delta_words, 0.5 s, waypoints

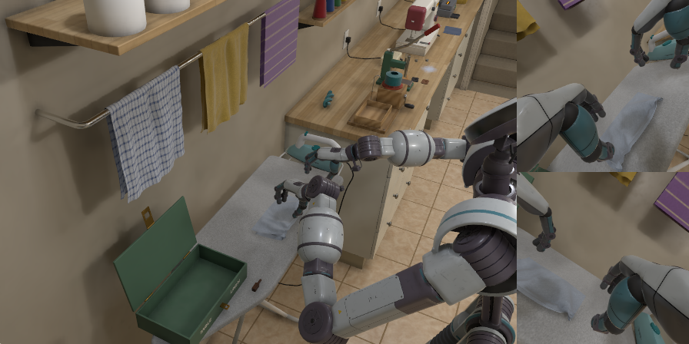R 262 1190 1633, -30 94 15, -84 -33 42, 60, tips 21 18 153, 30 98 155, 5 98 154. L 140 1200 1441, -21 97 16, 57 25 -78, 59, tips 21 -19 153, 30 -98 155, 6 -98 154. Base. Camera 2210, 1 59 81, 100 -2 0

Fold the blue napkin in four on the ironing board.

R right 25 down 1 away 41 tipnear 1 tipright 1 open 1t500500500i500500500 L left 10 down 15 away 43 tipnear 8 cw 34 tipright 3 open 1t500500500i500500500m500500500 B500500500
